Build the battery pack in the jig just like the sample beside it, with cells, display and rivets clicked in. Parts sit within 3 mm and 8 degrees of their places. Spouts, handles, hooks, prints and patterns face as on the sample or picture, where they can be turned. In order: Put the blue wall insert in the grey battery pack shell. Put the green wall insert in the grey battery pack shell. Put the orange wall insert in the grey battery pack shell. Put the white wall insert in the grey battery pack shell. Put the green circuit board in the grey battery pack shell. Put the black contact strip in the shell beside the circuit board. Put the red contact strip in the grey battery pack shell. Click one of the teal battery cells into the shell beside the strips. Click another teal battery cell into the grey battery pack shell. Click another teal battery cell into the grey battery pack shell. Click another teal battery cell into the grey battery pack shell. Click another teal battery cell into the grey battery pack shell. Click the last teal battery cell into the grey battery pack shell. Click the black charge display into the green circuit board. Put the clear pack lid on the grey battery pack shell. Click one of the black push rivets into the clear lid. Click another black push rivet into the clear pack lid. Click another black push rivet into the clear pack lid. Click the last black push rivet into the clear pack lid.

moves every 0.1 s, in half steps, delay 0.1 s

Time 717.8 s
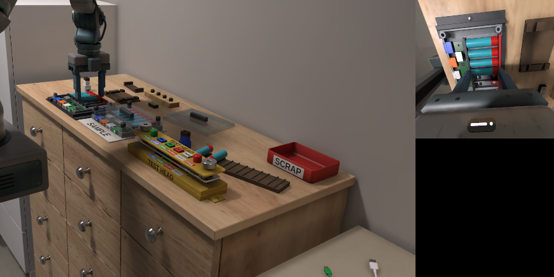C521 R422602582500600501579500562063e414481521

hold
R500500500500500500510
R500500500500500500507
R500500500500500500465
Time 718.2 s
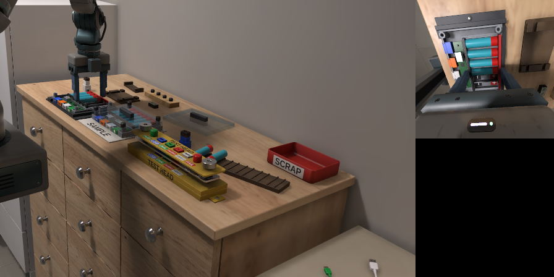C521 R422603582500600501579500562073e414481521

R500498500
hold
R500500500
R500504500
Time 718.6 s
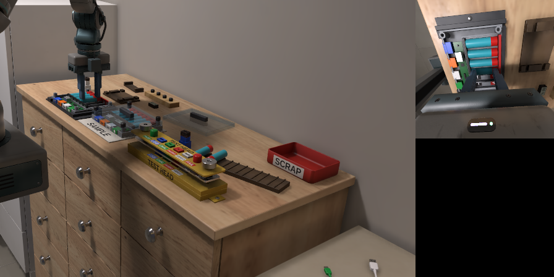C521 R422602582500600501579499562038e414481521

R500512500
R501518499
R501522499
R501526499
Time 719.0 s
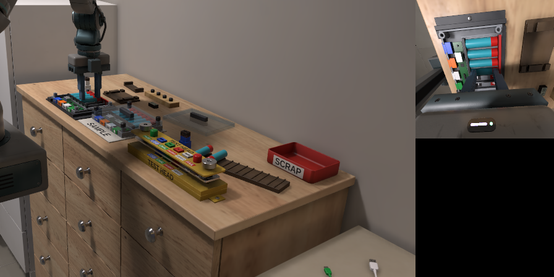C521 R422603582500600501579499562038e414481521

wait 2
R501516499
R501502499
R501472499
R505442494500500500540
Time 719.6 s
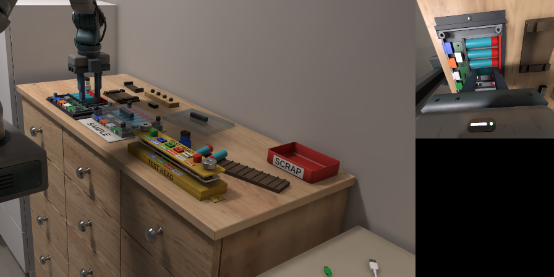C521 R422603582500600501579500562038e414481521

R517438481500498500540
R533456465500498500526
R555478447500496500500
R572492431500494500500
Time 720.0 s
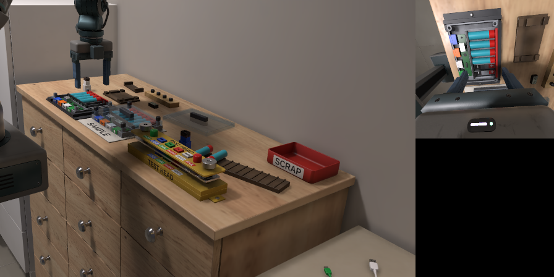C521 R426592578500600501578499563079e414475513

R583500419500492500500
R586502416500492500500
R587500414500494500500
R587500414499494499500
